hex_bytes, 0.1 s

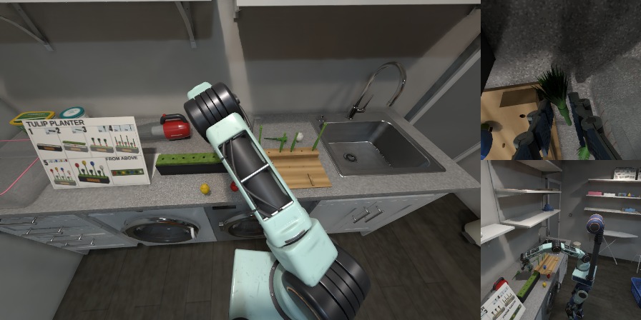R -10 582 611, 48 87 11, -22 0 98, 24. Base. Camera 652, 0 77 64, 100 0 0

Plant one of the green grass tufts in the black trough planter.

8037FE7D081282E816EED800800800
